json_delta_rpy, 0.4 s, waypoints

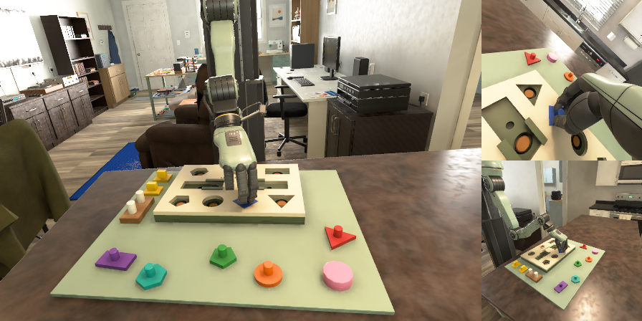R 625 123 63, 0 0 -100, 95 30 0, 8, tips 20 41 148, 31 68 150, 8 68 149, -14 51 67. Base. Camera 1224 211 426, -90 -14 -41, -12 99 -7

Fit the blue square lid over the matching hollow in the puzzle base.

{"arm": {"position": {"x": -0.3, "y": 0.0, "z": 0.5}, "rotation": {"roll": 0.0, "pitch": 0.1, "yaw": 0.0}, "grip": 0.09, "thumb": {"thumb_x": 0.0, "thumb_y": -1.3, "thumb_z": 0.1}, "index": {"index_x": 0.0, "index_y": 1.1, "index_z": 0.0}, "middle": {"middle_x": 0.0, "middle_y": 1.1, "middle_z": 0.0}, "ring": {"ring_x": 0.0, "ring_y": -0.4, "ring_z": 0.2}}}
